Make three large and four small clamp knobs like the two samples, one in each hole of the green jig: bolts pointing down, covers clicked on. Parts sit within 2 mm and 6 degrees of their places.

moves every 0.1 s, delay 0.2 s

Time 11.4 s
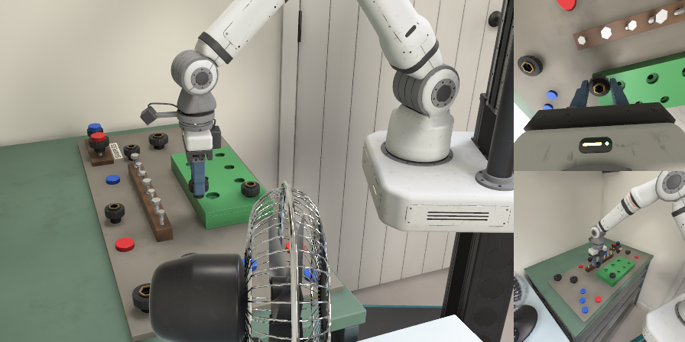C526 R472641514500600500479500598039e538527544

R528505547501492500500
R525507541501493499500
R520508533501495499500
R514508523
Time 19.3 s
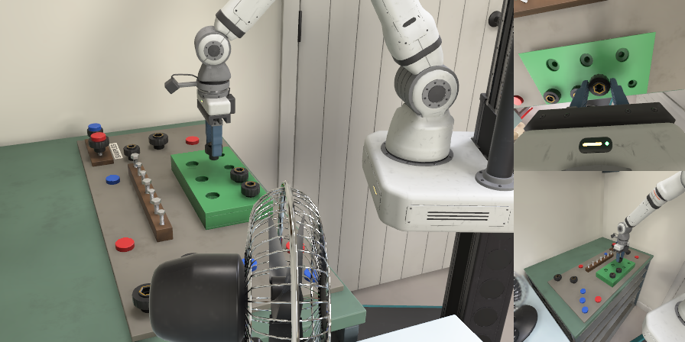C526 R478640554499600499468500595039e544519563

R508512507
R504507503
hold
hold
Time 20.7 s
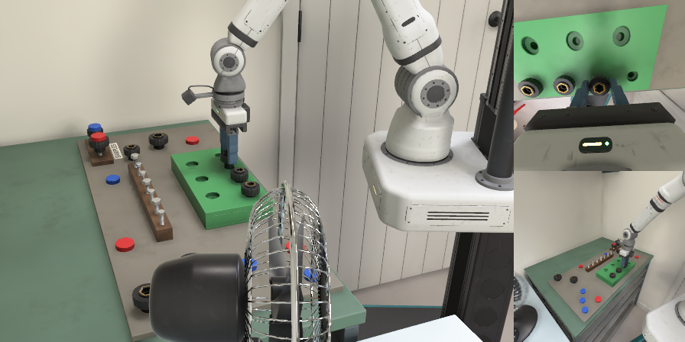C526 R484648559500600500465500594039e544519565

R500505500
R500503500
hold
hold
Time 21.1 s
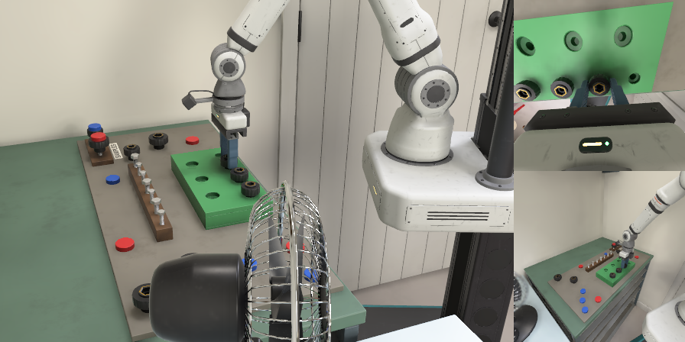C526 R484650559500600500465500594039e542520564

R500500500
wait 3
R500500500500500500510
R500500500500500500509
hold
hold
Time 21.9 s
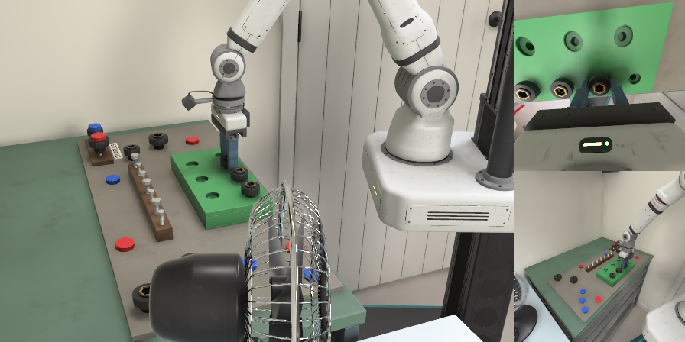C526 R484650559500600500465500594039e542520564

hold
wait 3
R500491500
R499482501500500500514
R492479509
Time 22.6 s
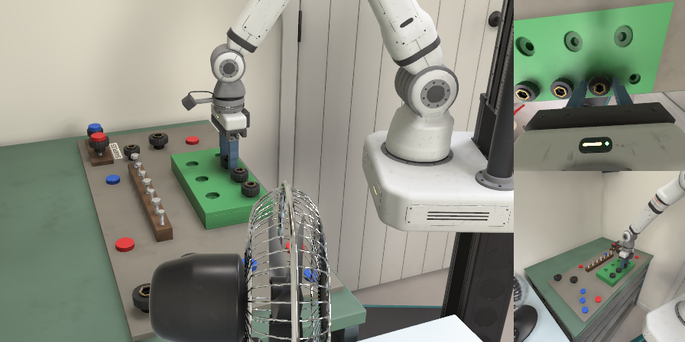C526 R484650559500600500465500594048e542520564

R482483519500502500500
R471488528500505500500
R466492534500506500500
R464495537500506500500
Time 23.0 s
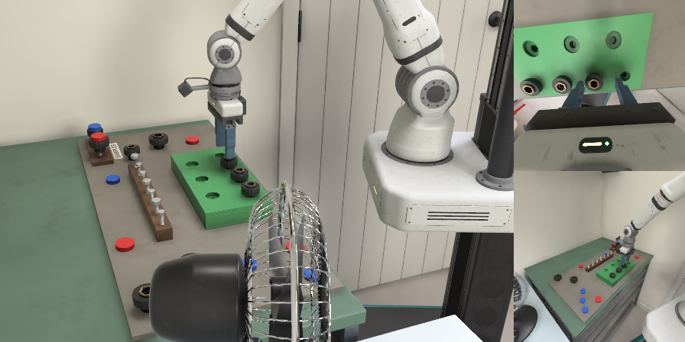C526 R480643562500600500466500594062e545518566

R463498537500506500500
R463500537500506501500
R463501537501507501500
R464502537501507500500
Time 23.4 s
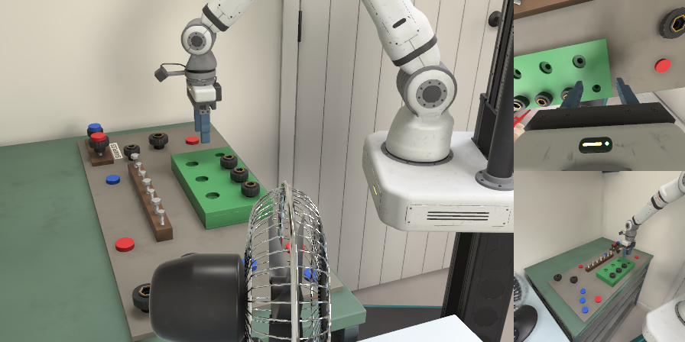C526 R466641577501600500474501597062e537523573

R464503536500506500500
R464505535500506501500
R466506534500506501500
R471507529501505500500
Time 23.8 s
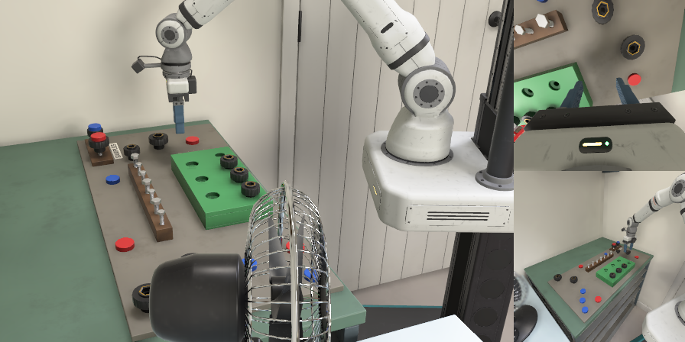C526 R451641592501600500483500599062e527531580

R477509524501504500500
R485509516
R491509509
R496505504500500501500
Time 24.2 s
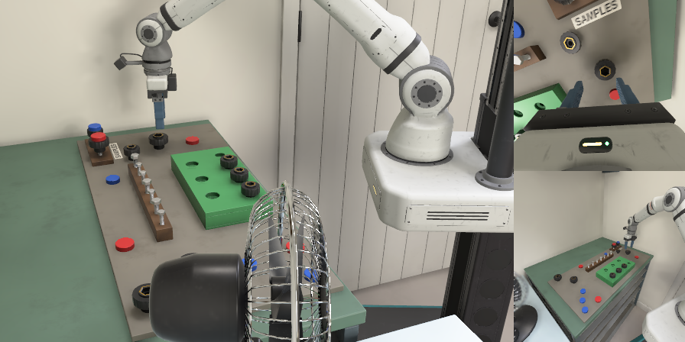C526 R438645604501600500491500600062e518541586

R499502501
hold
hold
hold
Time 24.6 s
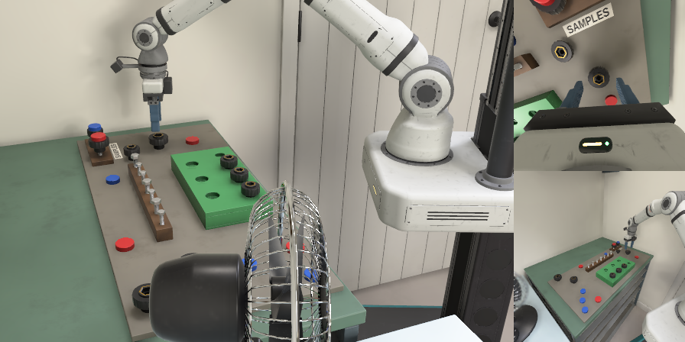C526 R436647607500600500491500600062e516544588

R501507499
R503514499
R502520499
R501521500
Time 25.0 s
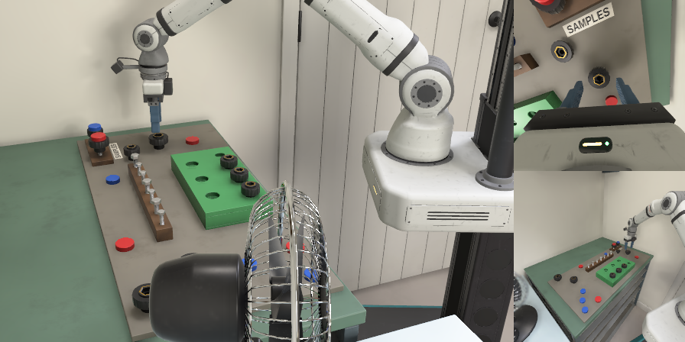C526 R436649607500600500491500600062e515545588

R500518500
R500512500500500500475
R500505500
R501502500
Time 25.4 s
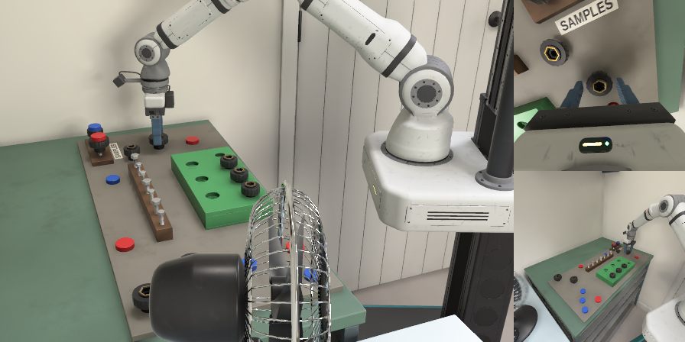C526 R436657607500600500491500600062e513548588

R500501500
hold
hold
hold
hold
